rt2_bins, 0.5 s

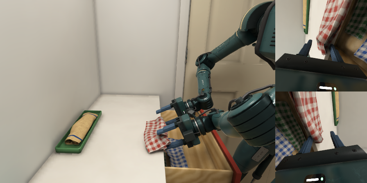R 460 -124 812, 90 2 -44, 44 2 90, 60. L 453 51 810, 90 2 -44, -44 0 -90, 60. Base. Camera 481 665 1208, 11 -94 -32, -99 -11 0

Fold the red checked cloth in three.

0 128 129 128 128 128 128 116 128 128 129 128 128 128 117 128 128 128
